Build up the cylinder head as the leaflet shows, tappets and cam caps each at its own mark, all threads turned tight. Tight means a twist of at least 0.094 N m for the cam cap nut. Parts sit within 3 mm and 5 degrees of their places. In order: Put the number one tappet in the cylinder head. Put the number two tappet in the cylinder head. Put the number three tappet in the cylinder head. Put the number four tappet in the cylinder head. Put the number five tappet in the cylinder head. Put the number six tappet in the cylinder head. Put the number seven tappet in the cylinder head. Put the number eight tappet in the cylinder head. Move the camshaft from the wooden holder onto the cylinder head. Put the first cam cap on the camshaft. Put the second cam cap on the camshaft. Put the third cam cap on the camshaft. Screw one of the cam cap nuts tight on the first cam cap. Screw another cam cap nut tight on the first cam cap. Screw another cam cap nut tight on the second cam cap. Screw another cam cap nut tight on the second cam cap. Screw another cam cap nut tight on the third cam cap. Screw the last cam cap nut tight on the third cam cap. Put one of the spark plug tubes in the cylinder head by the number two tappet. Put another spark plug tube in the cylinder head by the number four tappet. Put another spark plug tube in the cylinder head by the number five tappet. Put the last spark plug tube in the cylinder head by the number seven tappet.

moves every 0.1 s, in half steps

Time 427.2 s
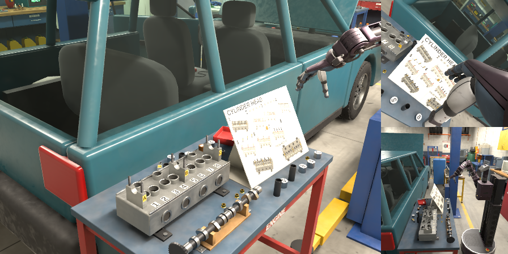C524 R602595543500600500427500568081t513490603i518589604m503590605r489590602l476588586e684544546

R500500498
hold
Ri501500500r500491501l500498501
Rm501500500r500464495l502480506
Ri502500500m502500500r502446473l505455497
Rr502456456l506448473
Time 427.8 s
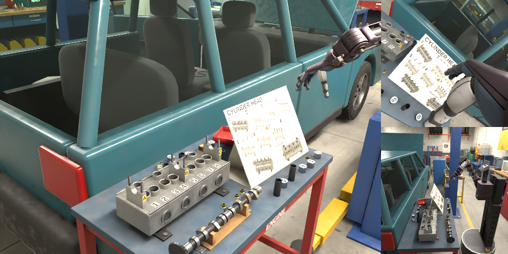C524 R602595543500600500427500568081t513490603i519589604m504590605r489566601l477576590e685544546

Rl504467460
Rl502489468
Rl500500488
Rr500500498l501500498
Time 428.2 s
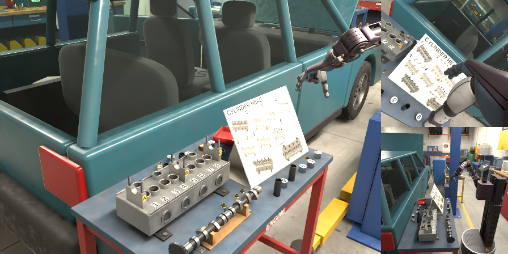C524 R602595543500600500427500568081t513489603i520589604m505590605r491533559l482532553e685544546

R498496496r500500498l500500498
R498488496e500488500
R498474498r500500498e500474500
R500462498e500460500
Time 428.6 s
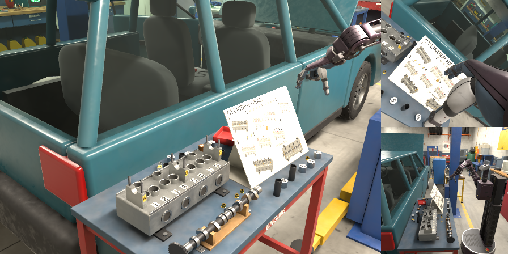C524 R602592543500600500427500568081t513489603i520589604m505590605r491533557l482532551e684542546

R500450498e500454500
R500440496r500501499e502450498
R498440498e500450498
R498446498e500452500
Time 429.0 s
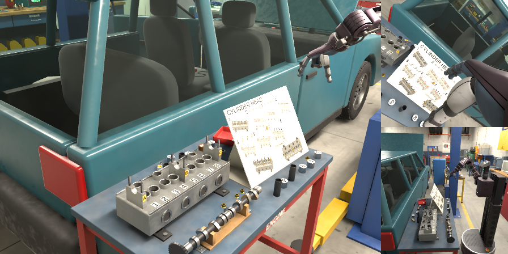C524 R602581543500600500427500568081t513489603i520589604m505590605r491534556l482532550e685532546

R498452498e500454500
R500456498e500454500
R500456498e500454500
R500454496e500454500
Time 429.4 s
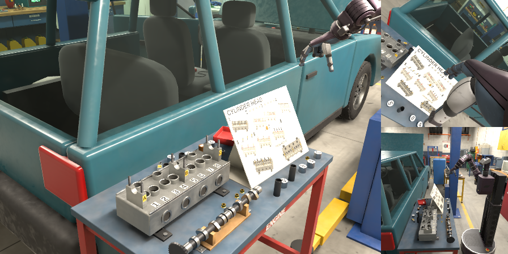C524 R602574543500600500427500568081t513489603i520589604m505590605r491534556l482532550e685524546

R498454496e500454500
R498454496e500454500
R498454498e500454500
R500454498e500454500
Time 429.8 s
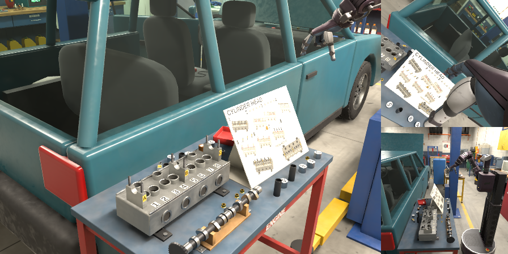C524 R602565543500600500427500568081t513489603i520589604m505590605r491534556l482532550e685515546

R500454498e500454500
R500454496e500454500
R498456496e500454500
R498456498e500454500
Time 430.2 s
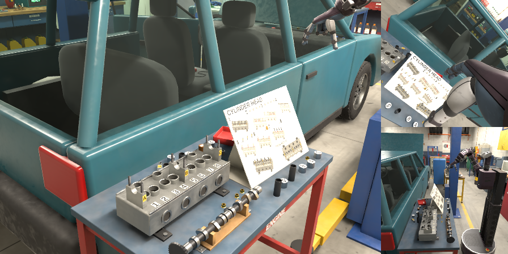C524 R602556543500600500427500568081t513489603i520589604m505590605r491534556l482532550e685506546

R500462498e498454502
R500470498e498460502
R500484498e498476502
hold
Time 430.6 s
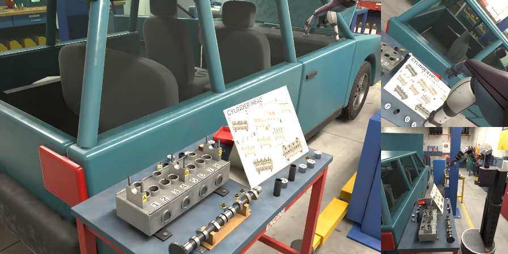C524 R602550543500600500427500568081t513489603i520589604m505590605r491534556l482532550e685499546

hold
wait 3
R498498494498500500500
R496502488492504504500
R492504476482508508500e500500500
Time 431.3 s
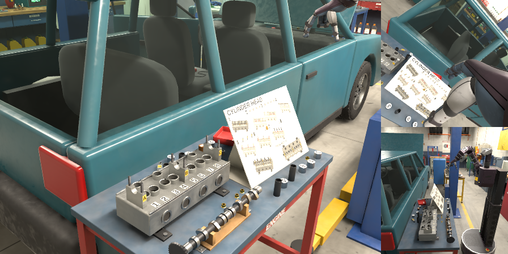C524 R602550542500600498427501569081t513489603i520589604m505590605r491534556l482532550e684499547

R487508462468514511500e500498498
R481506448452522515500e498498498
R475504436438530519500e498500500
R471496428426540521500e500502502
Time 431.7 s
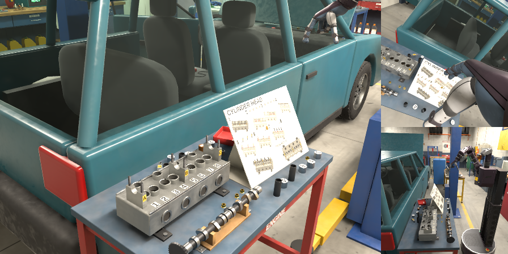C524 R598552533489595471436515575081t513489603i520589604m505590605r491534556l482532550e684499546

R465486421412550523500e500502502
R459472419398560520500e500502504
R453458423386568518500e498502504
R447442435374578514500e498504504
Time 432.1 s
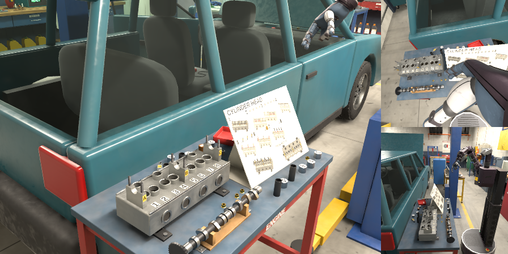C524 R592547519463565434457551574081t513489603i520589604m505590605r491534556l482532550e684499546

R443430457364586510500e500504504
R440424483354594504500e500504504
R442424513344598499500e498502506
R445432543336600495500e498502506
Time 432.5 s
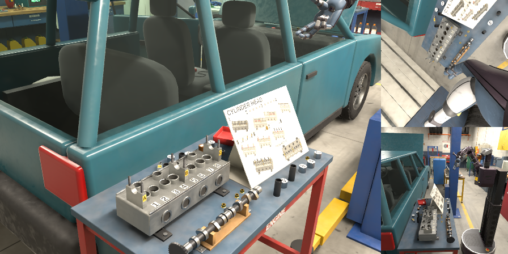C524 R578530513416492447485599508081t513489603i520589604m505590605r491534556l482532550e683499547

R455446571332602493500
R464466593328604491500
R480490608328604493500
R496516614328606497500e498504504
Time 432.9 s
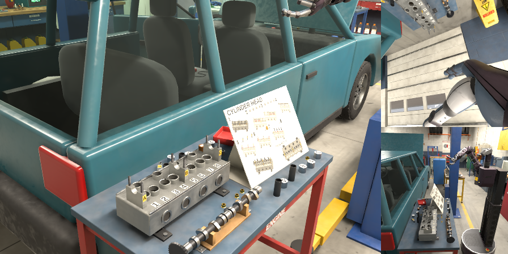C524 R570522532407485533465557426081t513489603i520589604m505590605r491534556l482532550e682500548

R514540610334606501500e498502500
R530558603342608505500e496502498
R545570589354608508500e496502502
R555578571368606508500e496502502
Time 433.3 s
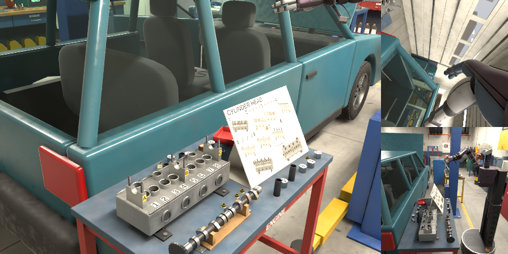C524 R576534554449547572415481452081t513489603i520589604m505590605r491534556l482532550e682501548

R561580555380606508500e496502500
R565580539392604508500e494502500
R566572525410598507500e494502500
R562566511424592505500e494502500
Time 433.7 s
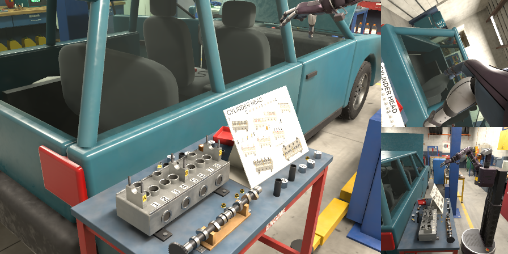C524 R590551562486590541411470535081t513489603i520589604m505590605r491534556l482532550e681501549

R556556503438582503500e494502500
R550546495450572501500e494502500
R544536493460560499500e496500500
R534526491470546498500
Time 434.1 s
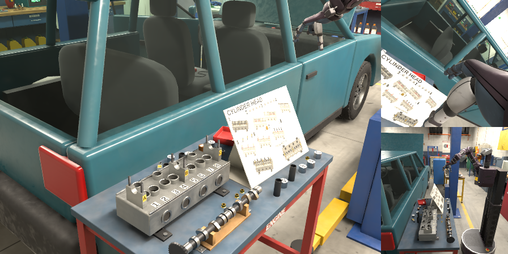C524 R600561562498599510441491580081t513489603i520589604m505590605r491534556l482532550e681501549

R522516492480532498500
R512508494488520498500
R504504496
hold
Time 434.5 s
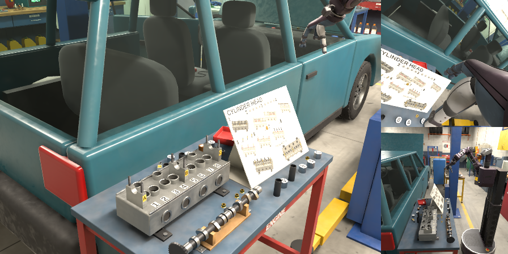C524 R604563561500600500455500589081t513489603i520589604m505590605r491534556l482532550e680502549

R500500496
hold
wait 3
R498498494
hold
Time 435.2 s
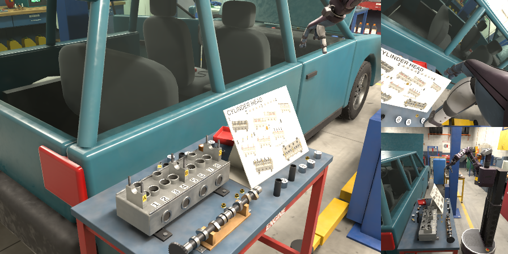C524 R604563561500600500454500589081t513489603i520589604m505590605r491534556l482532550e680502549

hold
hold
hold
B502500500
B508502501
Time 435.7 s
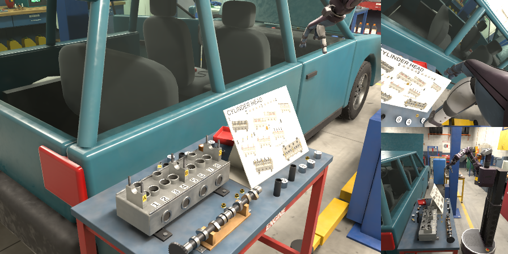C524 R604563561500600500454500589081t513489603i520589604m505590605r491534556l482532550e680501549

B517504502
B527507502
B535509503
B543511503
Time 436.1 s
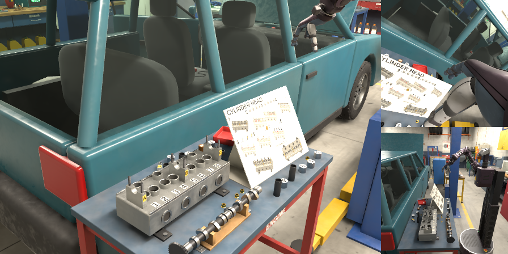C524 R595563565500600500454500589081t513489603i520589604m505590605r491534556l482532550e670502554

B550512504
B556514505
B560515506
B563516506
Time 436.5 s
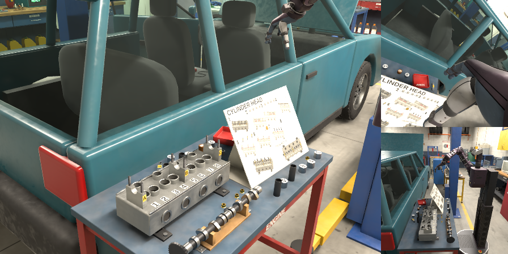C524 R573563575500600500453500588081t513489603i520589604m505590605r491534556l482532550e649501565

B567517505
B568517505
B567517506
B566517506
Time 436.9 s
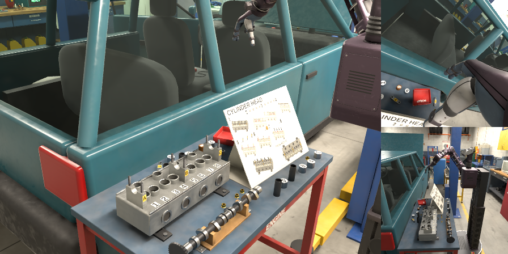C524 R545563587500600500451500587081t513489603i520589604m505590605r491534556l482532550e623501578

B562516506
B559515505
B553513505
B547511504
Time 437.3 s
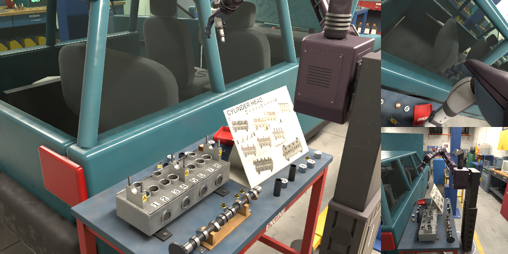C524 R521563597500600500450500587081t513489603i520589604m505590605r491534556l482532550e599501589

B539510503
B530508502
B522506502
B513503501
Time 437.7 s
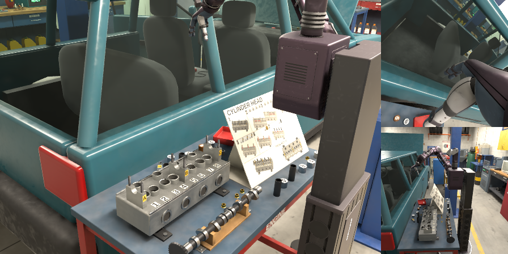C524 R509563602500600500449500586081t513489603i520589604m505590605r491534556l482532550e586501595

hold
hold
hold
hold
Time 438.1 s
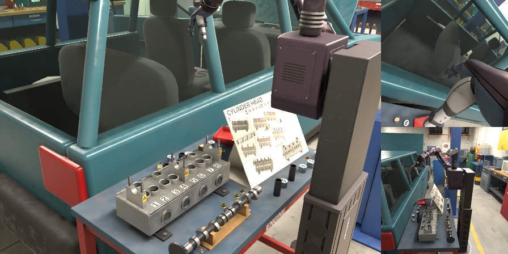C524 R508563602500600500449500586081t513489603i520589604m505590605r491534556l482532550e585501595

hold
hold
hold
hold
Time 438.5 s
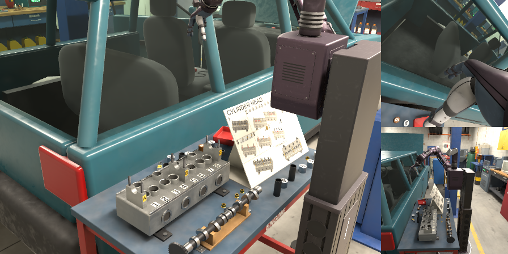C524 R507563603500600500449500586081t513489603i520589604m505590605r491534556l482532550e585502595

R498528492500494500500t500503501i500496501m500496500e494518522
R496560488500486500500t500512501i500485501m500488500e487532538
R492594486500478500500m500488500e479552556
R490610484500474500500t500513500i500489500m500488500e473558554
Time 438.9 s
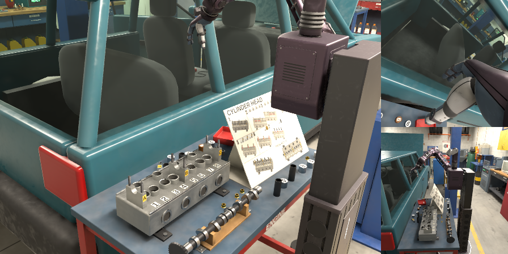C524 R507572601500600500443500582067t513499605i520576606m505580605r491534556l482532550e582507601

R490622480500470500500t500511500i500490500m500488500e467574559
R492620480500470500500t500506500i500495500m500490500
R492622478500470500500t500507500i500496500m500495500e463582549
R492622480500472500500t500505500e463588543
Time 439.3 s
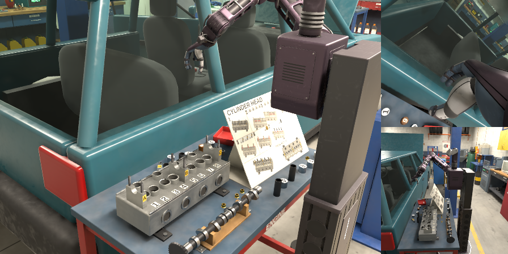C524 R505596598500600500428500569047t513509605i520568606m505568605r491534556l482532550e576520611

R492622480500472500500t501519497i499492499m500493498r500500498l500501498
R492622482500472500500t500505500i500497500m500497500r500500499l500500499e469598534
R492620480500472500500t500497500i501500500m500499500e473606532
R492620480500470502500i501503500m500503501r500500501e480608528
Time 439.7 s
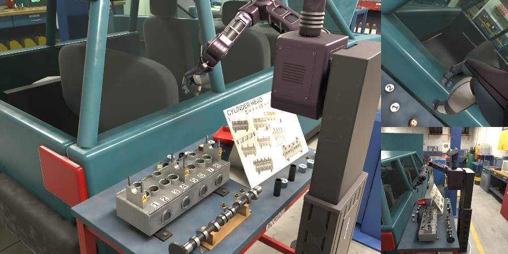C524 R504619595501600500416501555035t513517604i520565605m505565605r491534555l482533549e569539618

R490618482500470502500l501500501e486614522
R492620482500470500500t500498500e488610514
R492622480500472500500e492616510
R492620480502472502500
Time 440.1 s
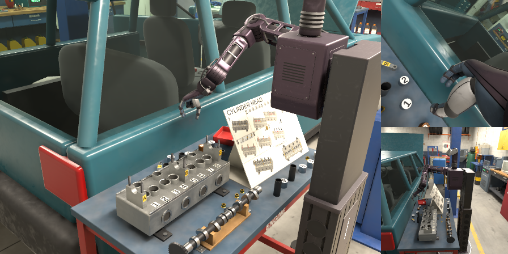C524 R502639592501600500408501540042t513512604i520566605m505567605r491534556l482533550e566560620

R492620480500472502500
R492616482500472500500
R494604486500478500500
R494582490502486500500
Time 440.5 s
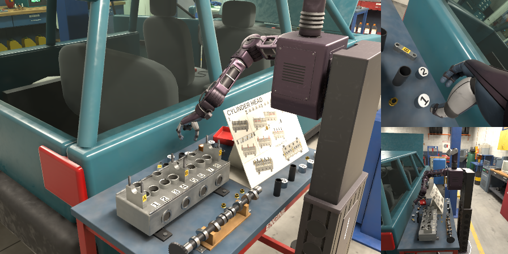C524 R501662589501600500403501522042t513512604i520566605m505567605r492534556l482533550e565578618

R498548494502492502500
hold
hold
hold
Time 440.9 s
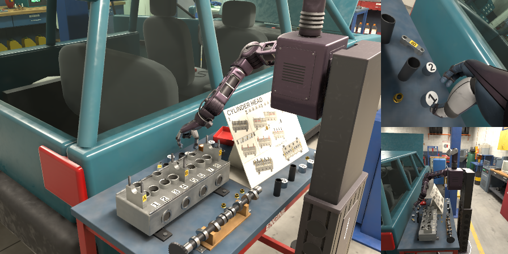C524 R501671588500600500401500517042t513512604i520566605m505567605r492534556l482533550e565584617

hold
R500516498498502500500
R504534500
R504544498
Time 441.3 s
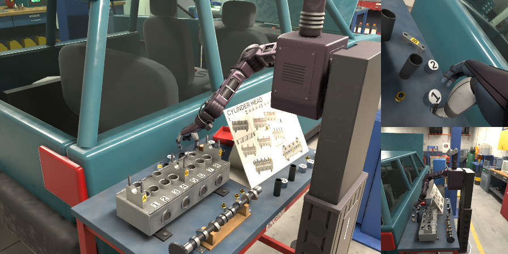C524 R501675588500600499402500518042t513512604i520566605m505567605r492534556l482533550e565586616

R502540498
R500526496
Re494502494
R500500498
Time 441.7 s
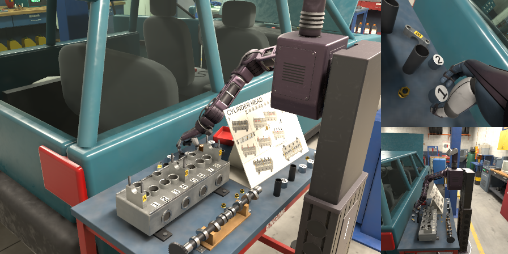C524 R501679588500600499402500518042t513512604i520566605m505567605r492534556l482533550e565590614

hold
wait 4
R500498500
hold
hold
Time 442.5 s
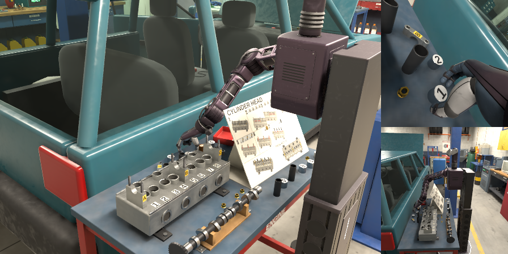C524 R501679588500600499402500518042t513512604i520566605m505567605r492534556l482533550e565590614

hold
Rt500505500i500495500m500495500
hold
Rt500505500i500495500m500495500
Rt500504500i500495500m500495500
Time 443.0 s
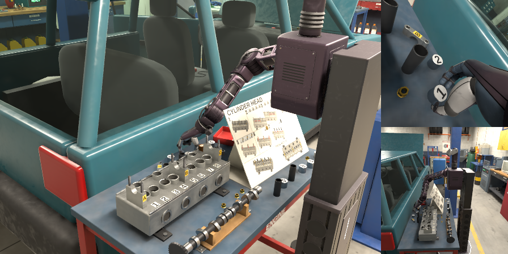C524 R501679588500600499402500518033t513516604i520562605m505562605r492534556l482533550e565590614

Rt500504500i500495500m500495500
Rt500504500i500496500m500495500
Rt500504500i500495500m500495500
Rt500499500i499500500m500497500
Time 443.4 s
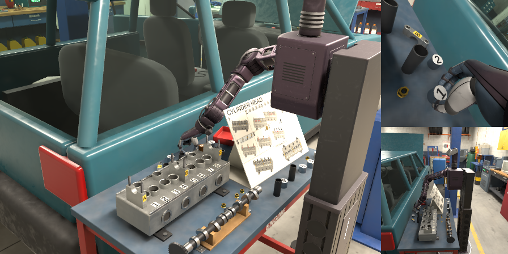C524 R501679588500600499402500518026t513519605i520557605m505557606r491534556l482533550e565590614

Rt500505499i499498500m500498499r500500499l500500499
Rt501512497i499496499m500496498r500500497l500500498
R500496498t501517496i499493498m500494497
R500470500500502498500t501515496l501500498e512488512
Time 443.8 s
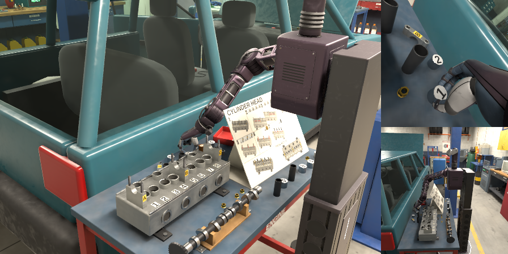C524 R501679588500600499402500518024t513520604i520557605m505557605r492534554l482533549e565589614

R500436506500508498500t501515496i499492498m500492497r500500498l501500498e518470524
R502404518502530500500r500500498e518454528
R501390532502556500500r500500498l500500498e512442526
R501382540500572500500r500500498l500500498e506438520
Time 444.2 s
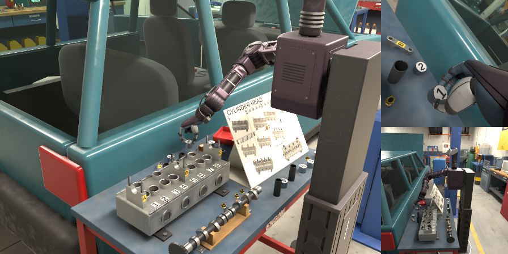C524 R501664592500600500406500535023t513521604i520557605m505556605r492534551l483533546e568582619

R499382544500576498500e496436512
R501382546500578498500r500500498l500501498e486426504
R501386546502576498500e474408494
R501402538502564500500
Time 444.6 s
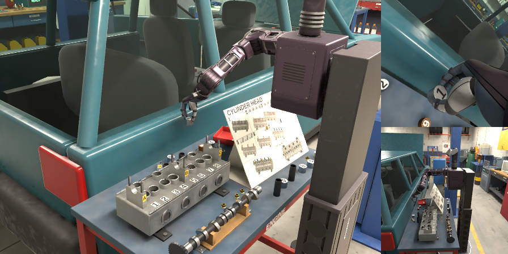C524 R502642601501600499434501575023t513521604i520557605m505556605r492533549l482534544e566568620

R500422530502550500500r500501499l500501499
R500456516500530500500e480438484
R500480506
hold
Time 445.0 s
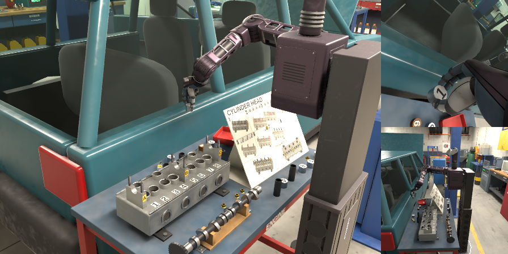C524 R501632606500600500454500589023t513521604i520557605m505556605r492534548l482534543e563556618

Rr500501499l500501499
hold
B499502502
B495509509
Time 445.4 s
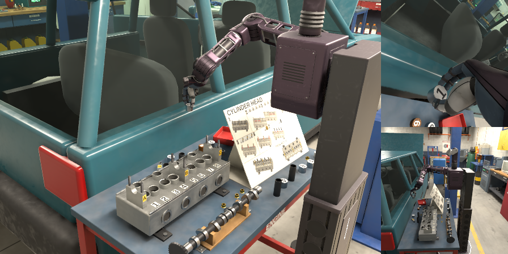C524 R501632605500600499454501589023t513521604i520557605m505556605r492535547l482535543e563556618

Rt500515496r499501499 B488518519
B482529529
B476538538
B471545546
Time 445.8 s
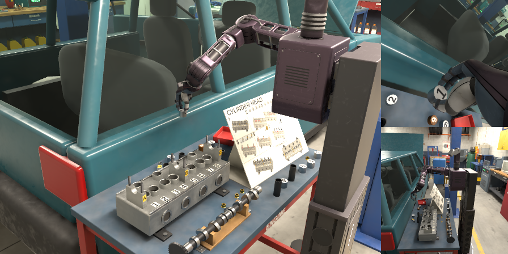C524 R493632586500600499447501585023t512521604i520556605m505556605r491536547l482535542e553556602

B467550552
B464555557
B462557559
B461558561
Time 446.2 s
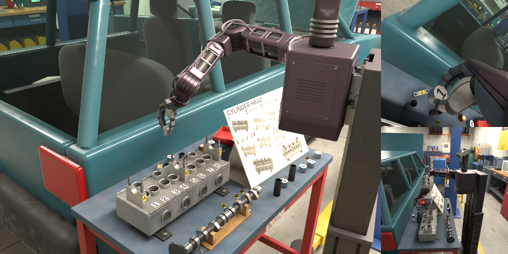C524 R481632542501600500434501575023t512521604i520556605m505556605r491536547l482535542e538556569

B462557560
B463555558
B466551553
B470546548
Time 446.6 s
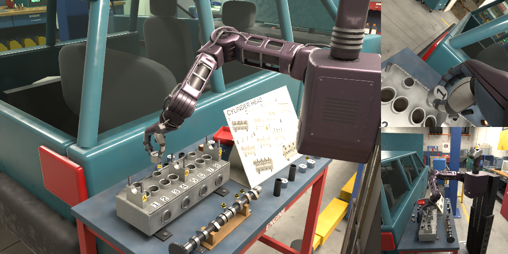C524 R476632495501600500423501564023t512521604i520556605m505556605r491536547l482535542e527556531

Rt502515496 B476538539
B481530531
B488520520
B494510511
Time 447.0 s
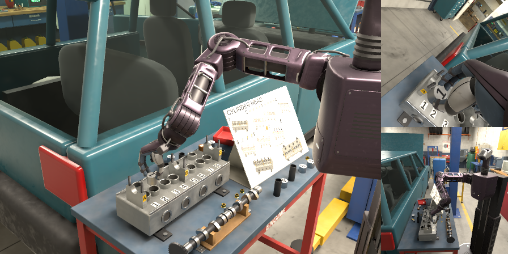C524 R476631468501600500417500556023t513521604i520556605m505556605r491536547l482535542e524556509

hold
hold
hold
hold
